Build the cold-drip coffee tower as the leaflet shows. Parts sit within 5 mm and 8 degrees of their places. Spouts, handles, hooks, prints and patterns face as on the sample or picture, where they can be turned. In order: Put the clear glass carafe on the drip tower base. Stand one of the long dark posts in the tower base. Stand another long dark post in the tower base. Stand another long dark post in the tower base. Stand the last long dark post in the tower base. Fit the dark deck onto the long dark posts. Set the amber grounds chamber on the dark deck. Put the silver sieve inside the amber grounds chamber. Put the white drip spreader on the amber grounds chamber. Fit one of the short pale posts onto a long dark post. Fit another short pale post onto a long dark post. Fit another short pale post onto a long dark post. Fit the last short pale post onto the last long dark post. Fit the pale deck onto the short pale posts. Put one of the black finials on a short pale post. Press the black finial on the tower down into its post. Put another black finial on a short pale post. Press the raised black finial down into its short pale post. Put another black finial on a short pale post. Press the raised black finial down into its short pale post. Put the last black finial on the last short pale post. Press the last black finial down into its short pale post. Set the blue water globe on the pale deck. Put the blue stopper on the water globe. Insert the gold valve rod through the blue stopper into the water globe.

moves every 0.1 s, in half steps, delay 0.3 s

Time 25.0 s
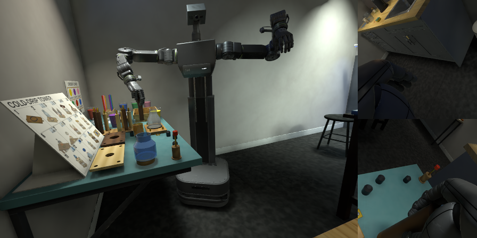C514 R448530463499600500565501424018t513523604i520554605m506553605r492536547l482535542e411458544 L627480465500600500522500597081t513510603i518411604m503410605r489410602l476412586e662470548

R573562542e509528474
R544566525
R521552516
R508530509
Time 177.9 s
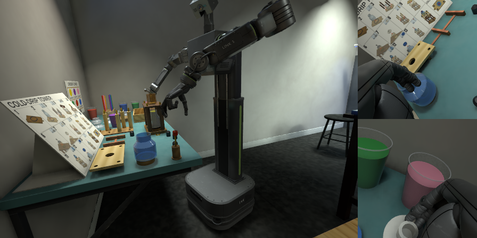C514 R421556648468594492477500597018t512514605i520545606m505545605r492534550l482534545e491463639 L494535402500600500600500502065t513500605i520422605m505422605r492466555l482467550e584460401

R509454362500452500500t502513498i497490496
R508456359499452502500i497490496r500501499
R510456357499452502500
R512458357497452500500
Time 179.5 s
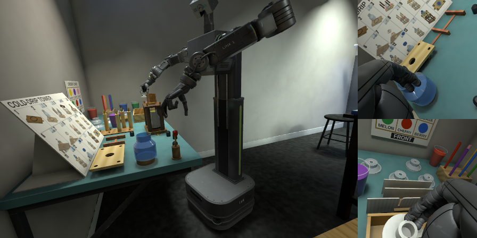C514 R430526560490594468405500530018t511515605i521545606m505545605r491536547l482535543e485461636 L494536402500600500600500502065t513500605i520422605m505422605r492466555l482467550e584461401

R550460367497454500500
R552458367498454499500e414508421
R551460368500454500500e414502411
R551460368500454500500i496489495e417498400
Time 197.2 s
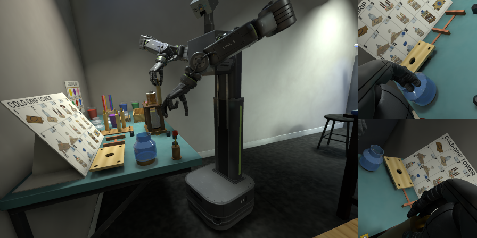C514 R471508474500600498437498422016t513524604i520552605m505553605r491536547l482535542e447439555 L494536402500600500600500502065t513500605i520422605m505422605r492466555l482467550e584460401

R498524503m505480490
R499522504
Rt500528487i498488495m505479489
R499518504t502529486i497486494m503482492
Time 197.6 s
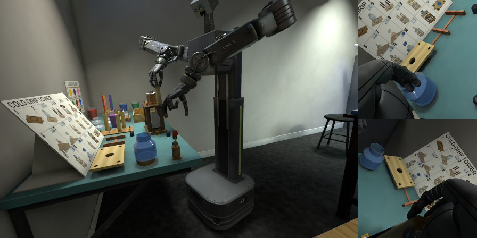C514 R470510474500600498437498422012t514527603i520550605m499553605r491536547l482535542e447440554 L494536402500600500600500502065t513500605i520422605m505422605r492466555l482467550e584460401

hold
hold
hold
Ri498491497m497480491
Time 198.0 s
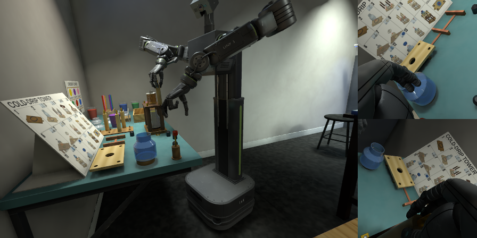C514 R470510474499600497437498422013t516526604i521550604m505554605r491536547l482535542e447441554 L494536402500600500600500502065t513500605i520422605m505422605r492466555l482467550e584460401

R501506506502500501500t497519490m497486494
Rl500500501
Rt496508497i500497499m499494497r500500503l500500502
Rt494487503i501511501m499509500r501499506l501499503
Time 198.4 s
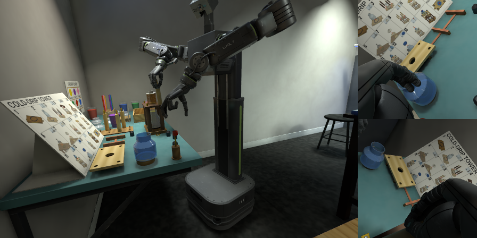C514 R470512473500600497437498422000t520539600i519546603m506548604r491536545l482535542e447441554 L494536402500600500600500502065t513500605i520422605m505422605r492466555l482467550e584460401

Rt493473504i502521501m500519501r501497507l501498505
Rt492470504i501520501m500521501r501498509l501498506
Rt491470502i501514501m500514501r500499508
Rt493480499l500500502
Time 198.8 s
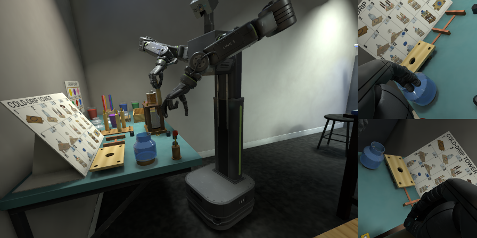C514 R470512474499600498437498422002t520536601i519551604m505551604r491535548l482534544e447441554 L494536402500600500600500502065t513500605i520422605m505422605r492466555l482467550e584460401

R502498504t498494499i500502500l500500501
Rt501504500
R497494508t502507501
R490490510503500500500
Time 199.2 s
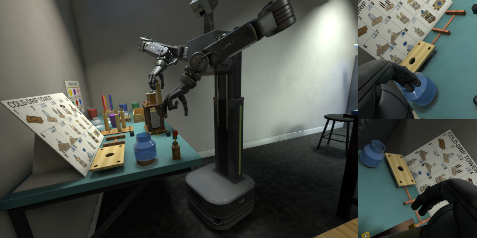C514 R470512474499600498437498422053t511503604i520569606m505569605r492534556l482533549e447442554 L494536402500600500600500502065t513500605i520422605m505422605r492466555l482467550e584460401

Rr500500499
hold
Rt500501500
hold
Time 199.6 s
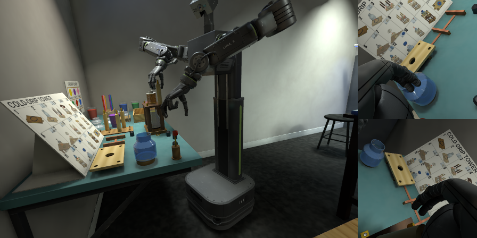C514 R469512475500600499437499422047t512509604i520569605m505569605r492533556l482533550e447441554 L494536402500600500600500502065t513500605i520422605m505422605r492466555l482467550e584460401

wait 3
R499498504
hold
R499500504
hold
hold
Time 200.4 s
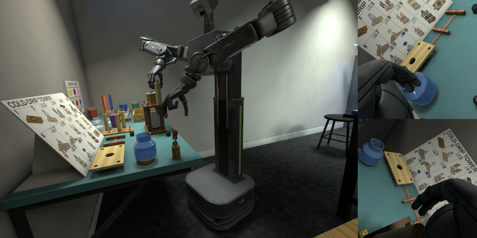C514 R469511475500600500437500422047t512510605i520569605m505569605r492533556l482533550e447441555 L494536402500600500600500502065t513500605i520422605m505422605r492466555l482467550e584460401

hold
R504498511t500503500i500497500m500497500
R505498516t500504500i500498500m500498500
R507498520t501515498i499493500m500493499r500501498l500501499
R508498519t502527494i499487498m499487497r500500497l501500498
R506500515t500502500i500498500m500498500r500500501l501500500
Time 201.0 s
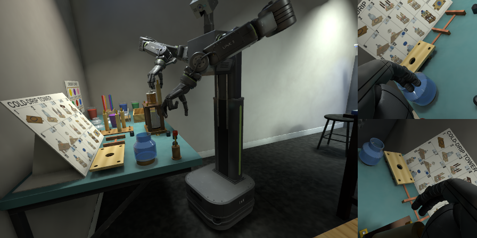C514 R469511476500600500437500422044t513511605i520568605m505568605r492533556l482533550e447441556 L494536402500600500600500502065t513500605i520422605m505422605r492466555l482467550e584460401

Rt499490501i501503500m500503501r500500501l500500501
Rt499483502i501506501m500506502
Rt500491501i500503501m500503501
Rt500498500i500501500
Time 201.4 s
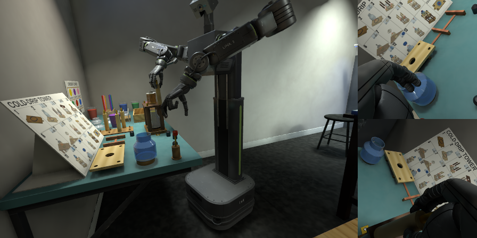C514 R470511478500600500437499422024t513525603i520561605m505561604r492534555l482533549e446441557 L494536402500600500600500502065t513500605i520422605m505422605r492466555l482467550e584460401

hold
Rt500505500i500496500m500497500
Rt500506500i500495500m500494500
Ri500495500
Rt500504500i500494500m500494500
Rt500504500i500495500m500494500
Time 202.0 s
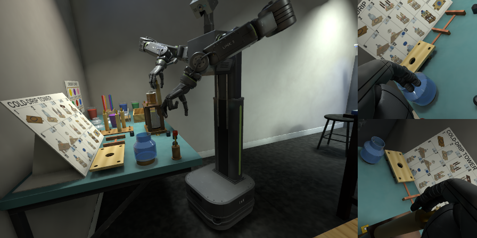C514 R470511478500600500437500422038t513514604i520564605m505565606r492534555l482533550e446441558 L494536402500600500600500502065t513500605i520422605m505422605r492466555l482467550e584460401

Ri500494500m500494500
Rt500504500i500499500m500494500
Rt500504500m500494500
Rt500504500m500499499
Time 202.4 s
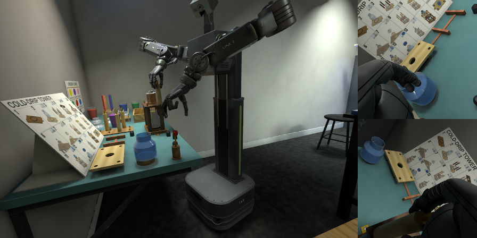C514 R470511478500600500437500422026t513520604i520558606m505557606r492534555l482533550e446441557 L494536402500600500600500502065t513500605i520422605m505422605r492466555l482467550e584460401

Rt500504499i499496499m500497498
Rt501512496i499492498m500493496r500500498l501500498
Rt501519494i498488497m500489495
R502498501t501513496i499492498m500492497r500500497
R503496500503500500500l501500498
R505496494506500502500r500500498
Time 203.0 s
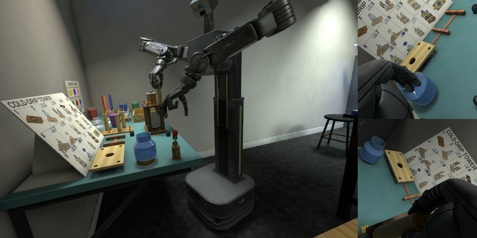C514 R470511478500600500437500422018t513524604i520555605m505553605r492534554l482533549e446441557 L494536402500600500600500502065t513500605i520422605m505422605r492466555l482467550e584460401

R506498489510500503500r500500498l500500498e511484466
R508498486512500504500
R507498488512500504500r500500498l500500498
R506498489511500506500
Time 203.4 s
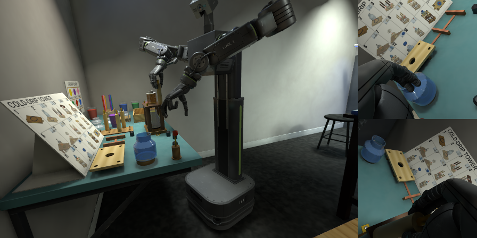C514 R470511478499600502437501422017t513523604i520554605m505552605r492534552l483533547e447440556 L494536402500600500600500502065t513500605i520422605m505422605r492466555l482467550e584460401

Rr500500498l500501498
hold
hold
Rr500501499l500501499
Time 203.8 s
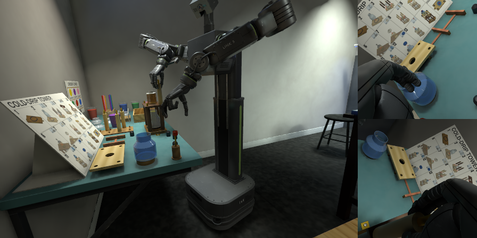C514 R471511475497600508437504422017t513523604i520554605m505552605r492534550l482533545e448438551 L494536402500600500600500502065t513500605i520422605m505422605r492466555l482467550e584460401

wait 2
Rt500507498i500497499m500497499
Rt501500500i500499500m500499500r500499500
Rt500499500i500501500m500501500
Rt500499500i500502500m500502500
Rt500498500i500503500m500503500
Rt500498500i500503500m500503500
Rt500494500i500505500m500508500r500500503l500499503
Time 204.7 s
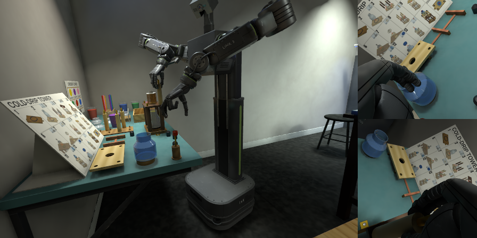C514 R471511475496599509437505422022t513521604i520557605m506554605r492534548l482535543e449437549 L494536402500600500600500502065t513500605i520422605m505422605r492466555l482467550e584460401

Rt500496500
Rr500501505l501498503
Rl500499503
R500490503497500498500r500500503l500499503
R502476504492500497500l500500503
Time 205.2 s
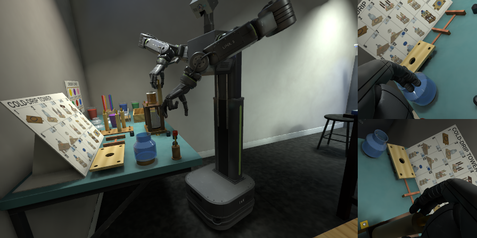C514 R471511475496599509437505422032t513517604i520561605m506562605r492534551l482534546e449437549 L494536402500600500600500502065t513500605i520422605m505422605r492466555l482467550e584460401

R504464505486500495500r500500502
R505458506484500495500
R504464505486500495500
hold
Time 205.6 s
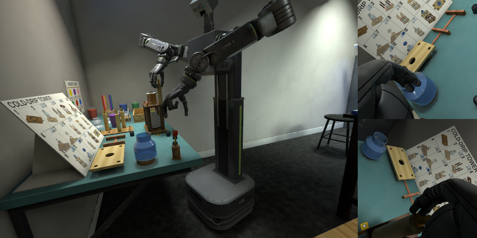C514 R471509475497600507437504422033t513516604i520562605m506562605r492534554l482533549e449437550 L494536402500600500600500502065t513500605i520422605m505422605r492466555l482467550e584460401

hold
hold
hold
R502498504
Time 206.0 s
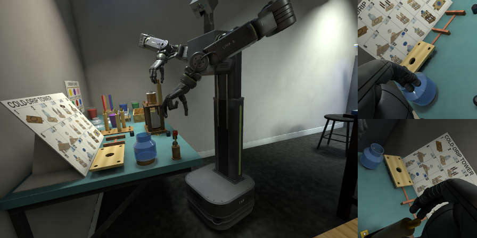C514 R471504475500600500437500422033t513516604i520562605m506562605r492534555l482533550e448436555 L494536402500600500600500502065t513500605i520422605m505422605r492466555l482467550e584460401

hold
Rt500505500i499495500m500494500
hold
Ri500495500m500494500
Rt499504500i500495500m500494500
Rt499504500i500495500m500494500
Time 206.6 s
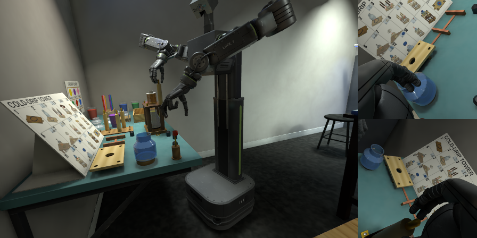C514 R471504475500600500437500422029t513518604i520559605m506559606r492534555l482533550e448436555 L494536402500600500600500502065t513500605i520422605m505422605r492466555l482467550e584460401

Ri500495500m500494500
Rt500504500i500494500m500495500
Rt500504500i500495500
Rt500504500
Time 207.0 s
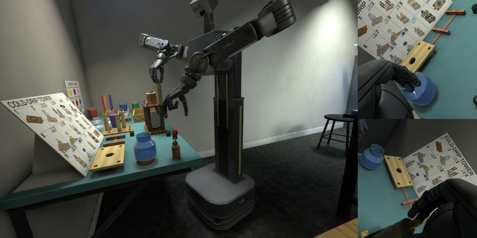C514 R471504475500600500437500422017t512523604i520553605m506552606r492534555l482533550e448436555 L494536402500600500600500502065t513500605i520422605m505422605r492466555l482467550e584460401

Rt500504500
Rt500501499i500498499m500498499
Rt501506498i499496498m499496498r500500499
R502502504t501511496i499493498m499493497r500500497l500500498
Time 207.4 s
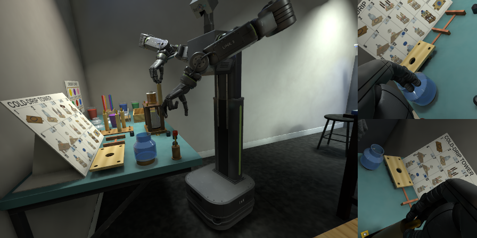C514 R471504475500600500437500422007t513529604i520548606m506548606r492534555l482533550e448436555 L494536402500600500600500502065t513500605i520422605m505422605r492466555l482467550e584460401

R505508506t502515494i498492497m499492496l501500498
R505516506
R505526506t501513495i498492497r499500498l501501498
R501530506r499500498e496514495
R495530504m500494498r500500498l500500498
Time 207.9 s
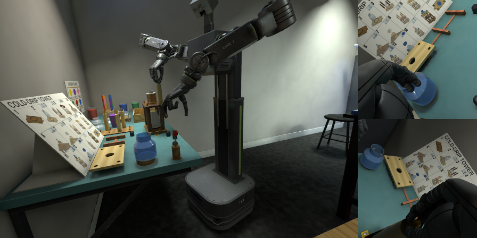C514 R472504476500600500437500422001t513532603i520545605m505545604r492534553l482533548e448436555 L494536402500600500600500502065t513500605i520422605m505422605r492466555l482467550e584460401

R492528504m500495498r500500498l500500498
R494528505501500498500
R495524506r500500498l500500498
R497518508
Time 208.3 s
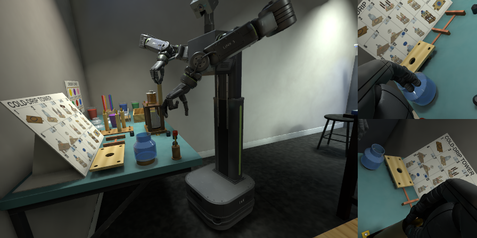C514 R472506475499600499437499422000t513532603i519545604m504543603r492534551l482533546e448437555 L494536402500600500600500502065t513500605i520422605m505422605r492466555l482467550e584460401

R498510506
R500498507r500501499l500501499
R500492507
hold
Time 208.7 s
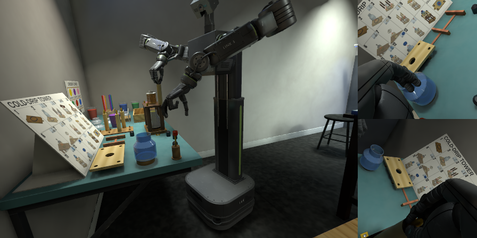C514 R471506475499600498437498422000t513532603i519545604m504542603r492534549l482533544e448437556 L494536402500600500600500502065t513500605i520422605m505422605r492466555l482467550e584460401

hold
Rt501511496r500501499l500501499
Rt501510497i499493498m500496499
Rt501509498i499494498
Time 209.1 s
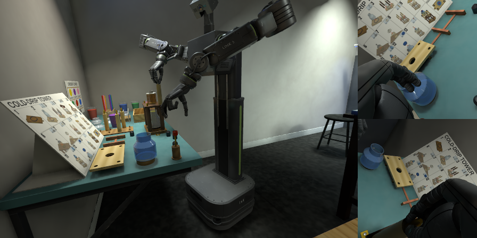C514 R471505476500600500437500422000t513532603i519546605m504543603r492535548l482534543e448437556 L494536402500600500600500502065t513500605i520422605m505422605r492466555l482467550e584460401

Rt501507498m501497499
Rt500505499i499496499m501498499
Rt500503499i499497499m500499499l500500501
Rt499499499i500502499m500504500r500499501l501499502
Rt499490500i501511500m500514501r500499505
Rt499484501i500516500m501518501r500497506l501498506
Rt500484501i499516500m500517500r500499506
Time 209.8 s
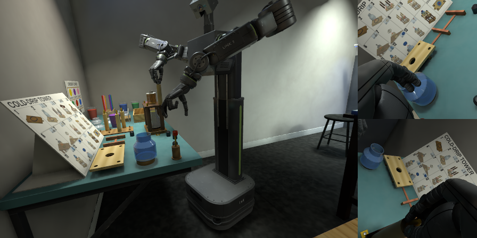C514 R471505476500600500437500422001t513531604i520546606m505544605r492536547l481535543e448436556 L494536402500600500600500502065t513500605i520422605m505422605r492466555l482467550e584460401

Rm500510500
Rt500496500r500501503
Ri500501500l500500501
hold
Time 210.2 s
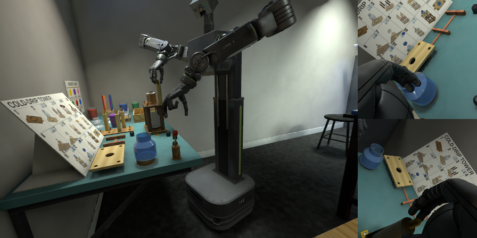C514 R471505476500600500437500422030t513518605i520560606m505560605r492533553l482533548e448436556 L494536402500600500600500502065t513500605i520422605m505422605r492466555l482467550e584460401

hold
R500496503
R500482503
R495462504
R477440508e508470529
R453430512e507468548
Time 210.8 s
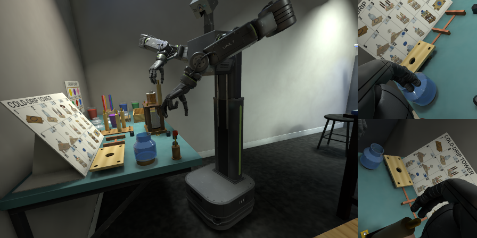C514 R471505476500600500437500422038t513514605i520565605m505565605r492534556l482533550e448436556 L494536402500600500600500502065t513500605i520422605m505422605r492466555l482467550e584460401

R420452517e499486564
R393484522
R375516526
R368534529
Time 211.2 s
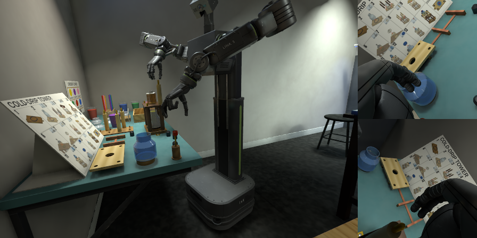C514 R468497476500600500437500422038t513514605i520564605m505565605r492534556l482533550e449432560 L494536402500600500600500502065t513500605i520422605m505422605r492466555l482467550e584460401

R366542529
R367546530
R367546530e492536527
R368548529
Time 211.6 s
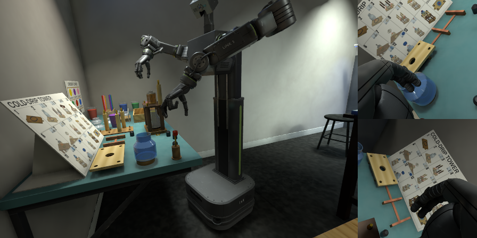C514 R450497480501600500437500422038t513514605i520564605m505565605r492534556l482533550e447436571 L494536402500600500600500502065t513500605i520422605m505422605r492466555l482467550e584460401

R368550529
R372556527
R384572525
R399588522
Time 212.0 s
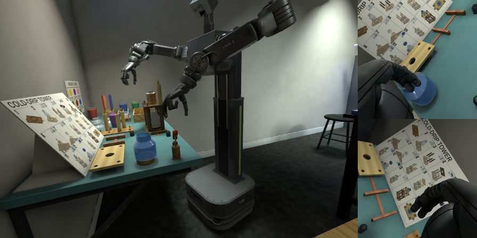C514 R428504484501600500437500422038t513514605i520564605m505565605r492534556l482533550e446442576 L494536402500600500600500502065t513500605i520422605m505422605r492466555l482467550e584460401

R424604518e490554473
R449610512e491556466
R474596508
R490574503
